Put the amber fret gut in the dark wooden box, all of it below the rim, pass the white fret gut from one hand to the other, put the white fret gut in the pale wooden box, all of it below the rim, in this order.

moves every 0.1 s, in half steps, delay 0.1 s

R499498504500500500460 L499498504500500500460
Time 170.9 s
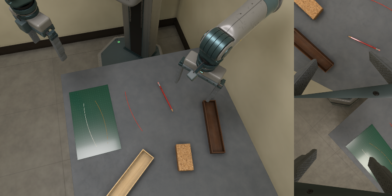C564 R413659377499600500582500443128e366603447 L549676346500600500418500557128e606604409

R499498504500500500460 L480504500500494500460
R499498504500500500460 L448514497500486500460
R500498502500500500460 L418522492500478500460e462514438
R500498502500500500460 L404528489500472500460e450512428
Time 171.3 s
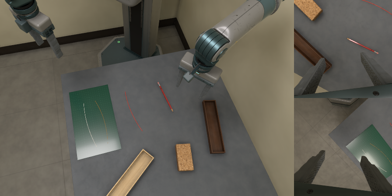C564 R413659377499600500582501443088e366603448 L544677345500600500415500553072e604604407

R500498502500500500460 L399530488500470500460e439490432
R501498504500500500460 L395532487498468502469
R501498504498500500460 L387534486498468502500
R499498504498500500461 L378538487498466502500
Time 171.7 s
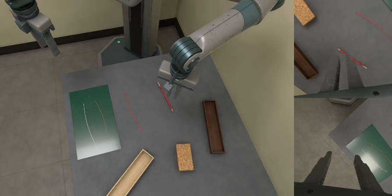C564 R413659377499600500582501443047e367603447 L525684342501600500406501535016e590599393

L373544486500464502500
L371550483499462504500
L369552483499462504500
L371554483497462504500
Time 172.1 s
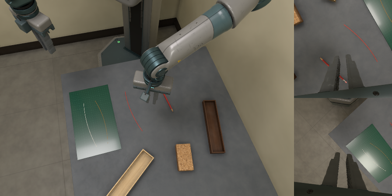C564 R413659377499600499582500443017e366603448 L507691339501600501402501517016e574592384

L373554486497462504500
L373558486498462502500
L375560486498462502500e372528445
L379560485498464502500e379542448
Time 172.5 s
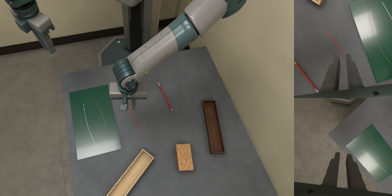C564 R413659377499600499582500443017e367603448 L483702336501600501400501493016e545590372

R499498504 L385560484497464504500e392552455
L397554486497468504500e407556461
L409546488497472504500e416552469
L426536491498478502500
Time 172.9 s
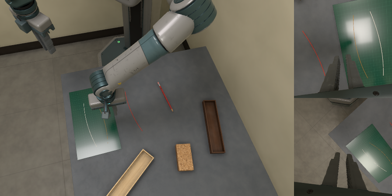C564 R413659377499600499582500443017e367603448 L467711333501600501403501475016e532596366

L441528492498482502500
L462518495498488502500
L480508498
hold
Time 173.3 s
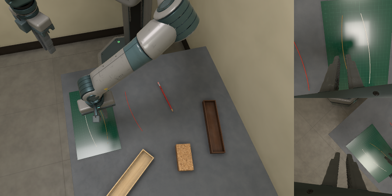C564 R413659377499600499582500443017e367603448 L457716331500600500406500466016e521602363

hold
L499498504500500500500
hold
hold
hold
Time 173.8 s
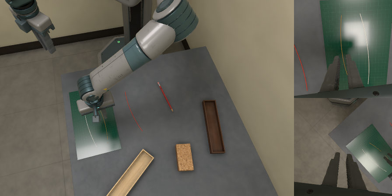C564 R413659377499600499582500443017e367603448 L457716331500600500406500465016e521602363

R499496506 L499494504
hold
hold
hold
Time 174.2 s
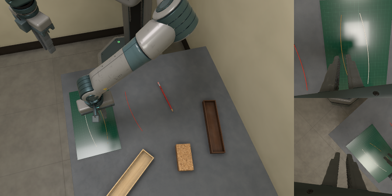C564 R413659377499600499582500443017e366603448 L457716332500600500406500465016e521602363

hold
L502516502
L502532502
L502546502
L502544502
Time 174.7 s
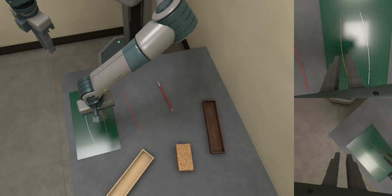C564 R413659377499600499582500443017e366603448 L457719332500600500406500465016e520604362

L502538502
L502530502
L502522502
L500514502
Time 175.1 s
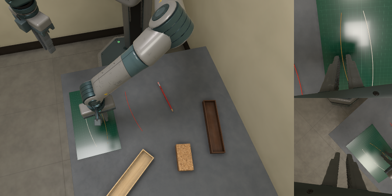C564 R413659377499600499582500443017e366603448 L457726332500600500406500465016e519607361

L500506502
hold
L500502502500500500497
hold
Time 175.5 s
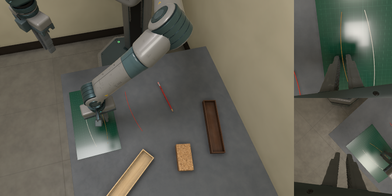C564 R413659377499600499582500443017e366603448 L457727331500600500406500465016e519608361

L500502502500500500497
hold
L502502502500500500497
hold
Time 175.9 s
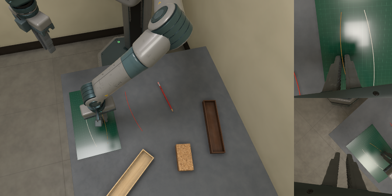C564 R413659377499600499582500443017e366603448 L457727331500600500406500465003e519608361

L501502504500500500497
hold
L501492504
L501472504
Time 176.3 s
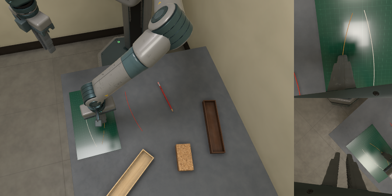C564 R413659377499600499582500443017e366603448 L457727331500600500406500465000e519608361

L499450504
L498432502
L499432504
L500438502
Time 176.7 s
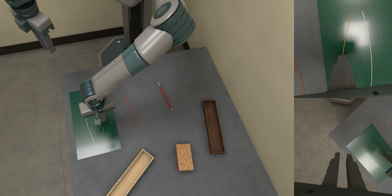C564 R413659377499600500582500443017e366603448 L457721331500600500406500465000e520604362

L500454502
L500472502
hold
hold
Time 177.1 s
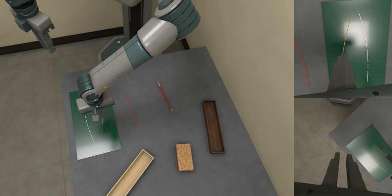C564 R413659377499600499582500443017e366603448 L457713331500600500406500465000e523600364

hold
R505510493500516500500 L534494502
R511522484500532500500 L569490498500504500500
R518532477500544500500 L609484495
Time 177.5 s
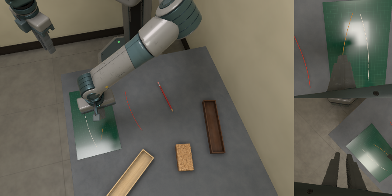C564 R413660376499600500578500437017e367604447 L461712331500600500406500466000e527599364

R521536473500548500500 L629484494500506500500
R519536473500550500500 L637482494500506500500
R517536475500550500500 L639484496500508498500
R515536474500550500500 L639486494500508498500
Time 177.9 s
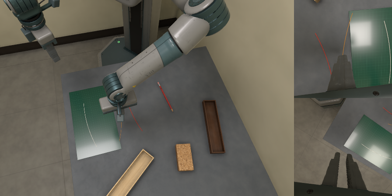C564 R417667371499600500557501418017e372606443 L484710330499600500405499469000e548599368

R514538476500548500500 L639488494500508498500
R515538474498548500500 L639490494500506498500
R516538476498548500500 L641494495500506498500
R514538476498550500500 L641496495500506498500
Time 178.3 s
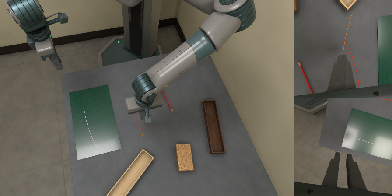C564 R420673366499600500531501405017e376609439 L507708329499600500404499473000e569603375

R514540478500550500500 L641498495500508498500
R514540476500550500500 L641500495498508498500
R514540478500548500500 L641502495498506498500
R514538480498546500500 L637504494500506498500
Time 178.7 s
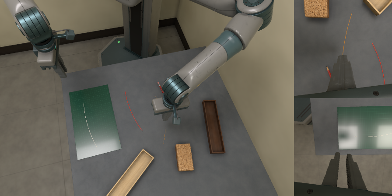C564 R422680362500600501502501400017e381613436 L531709328499600499403499478000e589613385

R511538482498544500500 L631504495500506498500e586606552
R509532483498540500500 L614506496501506496500e577642548
R508528487500534500500 L596508497e556676540
R508524489500528500500e525512486 L586508499501504496500e531676530
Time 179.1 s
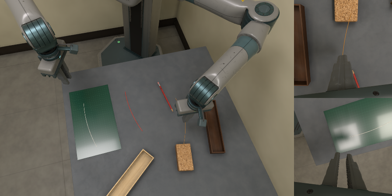C564 R425686359500600500478500402017e384616434 L551710327499600500402499481000e603637395

R508524489500528500500 L584508499e515648529
R508526487498534500500 L597508501501504496500e509612530
R511534486500542500500 L611512501501504496500e510584534
R511540484500546500500 L614514500500504498500e512554533
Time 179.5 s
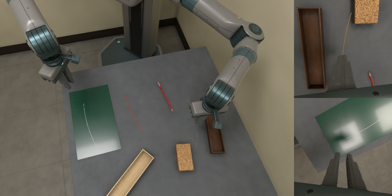C564 R426692356500600500460501408017e387618432 L565712326499600500401499484000e606661400

R514540480500548500500 L606512498500504498500e516518527
R513542482498548502500 L588508497e515500521
R511544482498548502500 L567504498499504496500
R511544482498548500500 L541500499
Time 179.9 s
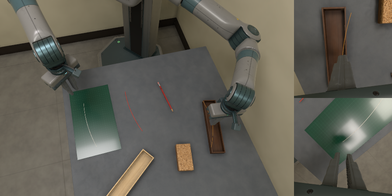C564 R428699352500600500436500423017e392623430 L581715326499600500401499486000e608665405

R511542482500550500500 L520498502
R511544484500550500500
R513544484500550500500
R511544484498548500500
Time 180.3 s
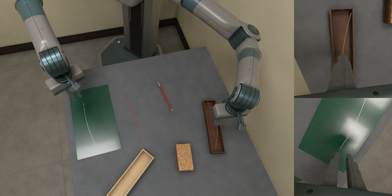C564 R430707349500600501417501445017e397628427 L584715325500600500401500487000e608666405

R511542484498548500500
R509540483500548502500
R511538486500544502500
R508528491500530502500
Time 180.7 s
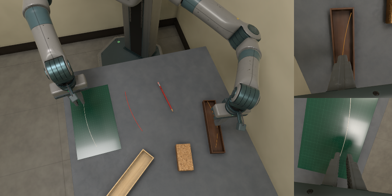C564 R432714346500600501405500470017e403634425 L584715325500600500401500487000e608666405

R505512497498516500500
L499496504
hold
hold
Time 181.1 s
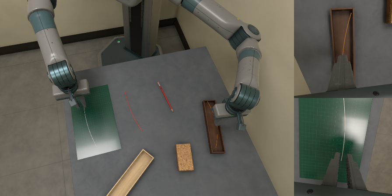C564 R433716345500600500403500477017e405636425 L584715325500600500401500487000e608666405

hold
R500516502 L499510506
R500534502 L499522508502500500500
R499546504 L499532508
R501544504 L499534506
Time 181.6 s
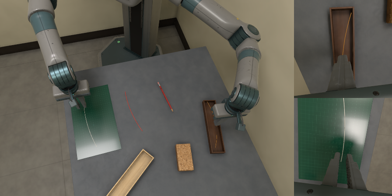C564 R433719345500600500403500477017e405639425 L584717326500600500401500487000e608667406

R501538504 L499532506
R501528504 L499530506
R499522504 L499524504
R499516504 L500520502
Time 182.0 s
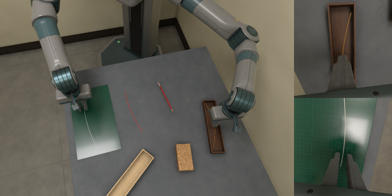C564 R433726345500600500403500477017e406643425 L583723326500600501401500487000e608669407

L500514502
R499504504 L500510502
hold
hold
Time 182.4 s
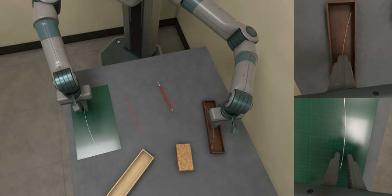C564 R433727345500600500403500477016e406643425 L583726326500600501401500487000e608669407

hold
R499504504500500500497 L500498502500502500513
hold
R501504504500500500497
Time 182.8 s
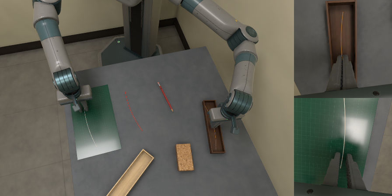C564 R433727345500600500403500477014e407643425 L583726326500600501401500487013e608669407

L499496504
R503504505500500498497
hold
R501504504500500498497
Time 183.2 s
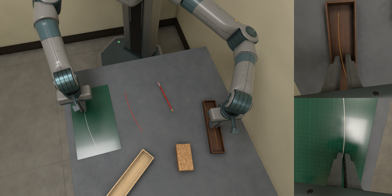C564 R433727345500600500403499477006e407643425 L583726326500600501401500488013e608670407

hold
R503500505 L500494502
R504484503494500497500 L500474502
R504464501489500496500 L500448502
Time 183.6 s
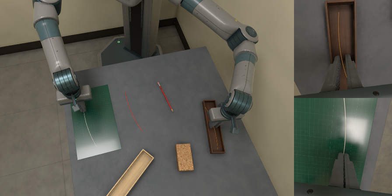C564 R432727345500600500403500477001e406643425 L583726326500600501401500488013e608669407

R500440498481500495500 L500426502
R500428498475500493500 L499418504
R500430498475500493500 L499426504
R502442498479500494500 L499440504
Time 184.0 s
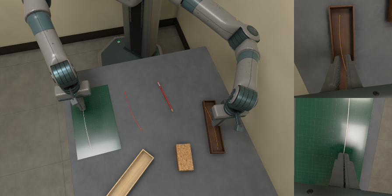C564 R433718344502599489403500477001e394632428 L583715326500600500401500488013e608666405

R502462500487500496500 L500462502
L500480502
hold
hold
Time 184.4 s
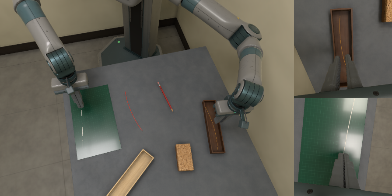C564 R433713343504598481403500477001e389628430 L583709326500600501401500488013e608664404

hold
hold
hold
hold
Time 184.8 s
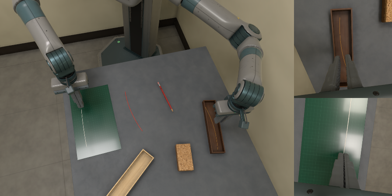C564 R433713343505598481403500477001e389628430 L583709326500600501401500488013e608664404

hold
hold
hold
hold
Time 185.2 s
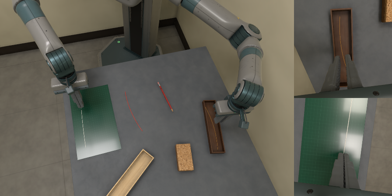C564 R433713343505598481403500477001e389628430 L583709326500600501401500488013e608664404

hold
hold
hold
hold
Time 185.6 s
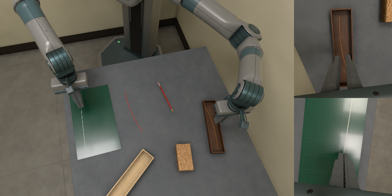C564 R433713343505598481403500477001e389628430 L583709326500600501401500488013e608664404

hold
hold
hold
hold
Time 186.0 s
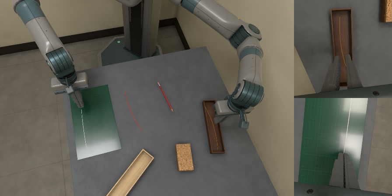C564 R433713343505598481403500477001e389628430 L583709326500600501401500488013e608664404

hold
hold
hold
hold
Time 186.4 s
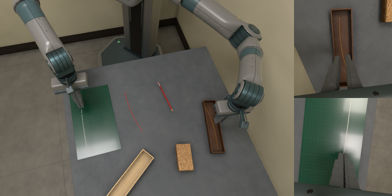C564 R433713343505598481403500477001e389628430 L583709326500600501401500488013e608664404

hold
hold
hold
hold
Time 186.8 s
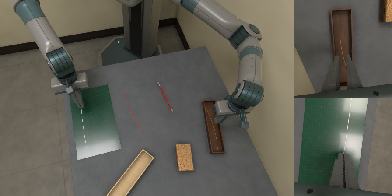C564 R433713343505598481403500477001e389628430 L583709326500600501401500488013e608664404

hold
hold
hold
hold
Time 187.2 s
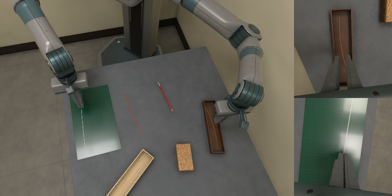C564 R433713343505598481403500477001e389628430 L583709326500600501401500488013e608664404

hold
hold
hold
hold
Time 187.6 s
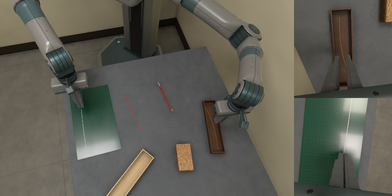C564 R433713343505598481403500477001e389628430 L583709326500600501401500488013e608664404

hold
hold
hold
hold
